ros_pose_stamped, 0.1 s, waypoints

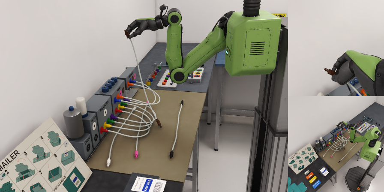R 546 -168 1356, 73 48 -48, 60 -79 13, 8, tips 14 35 124, 24 58 125, 6 56 125, -10 42 56. Base. Camera 483 1252 1720, 1 -90 -43, -100 2 -6
pose: {position: {x: 0.5462, y: -0.1676, z: 1.3558}, orientation: {x: -0.805, y: -0.307, z: -0.496, w: 0.109}}
gripper: {position: 0.0076}
thumb: {thumb_x: 0.0144, thumb_y: 0.0346, thumb_z: 0.1240}
index: {index_x: 0.0237, index_y: 0.0580, index_z: 0.1251}
middle: {middle_x: 0.0060, middle_y: 0.0563, middle_z: 0.1252}
ring: {ring_x: -0.0099, ring_y: 0.0423, ring_z: 0.0559}
base: {forward: 0.0000, left: 0.0000, turn_left: 0.000}

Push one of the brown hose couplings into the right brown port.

pose: {position: {x: 0.5480, y: -0.1678, z: 1.3549}, orientation: {x: -0.805, y: -0.308, z: -0.495, w: 0.109}}
gripper: {position: 0.0000}
thumb: {thumb_x: 0.0174, thumb_y: 0.0589, thumb_z: 0.1143}
index: {index_x: 0.0215, index_y: 0.0468, index_z: 0.1211}
middle: {middle_x: 0.0054, middle_y: 0.0451, middle_z: 0.1195}
ring: {ring_x: -0.0098, ring_y: 0.0415, ring_z: 0.0564}
base: {forward: 0.0002, left: 0.0000, turn_left: 0.002}
